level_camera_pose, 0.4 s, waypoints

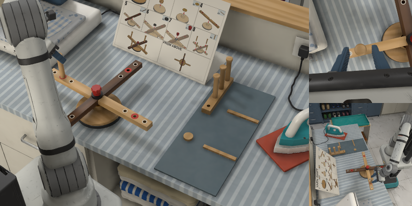R -347 1085 1328, 36 87 35, 70 0 -72, 46. Camera 1261, -1 70 71, 100 2 0
R413771582536587535570500428046

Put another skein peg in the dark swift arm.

R424757578535587535570501429046
